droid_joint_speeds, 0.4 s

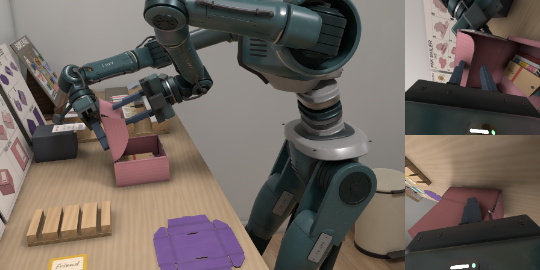R joints 72 18 -78 55 -66 85 -147, 513 -33 63, -37 55 -75, -13 -83 -55, 0. L joints 106 -1 -127 119 -151 97 47, 465 0 148, 94 3 -33, -33 -1 -94, 36. Torso joints 413. Base. Camera 441 1186 451, -14 -94 -30, -99 16 -5

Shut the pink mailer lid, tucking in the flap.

[0.00, 0.00, 0.00, 0.00, 0.00, 0.00, 0.00, 1.00, 0.15, 0.56, 0.93, -0.44, 2.00, -0.58, -1.55, 0.55, 0.000, 0.000, 0.000, 0.000]
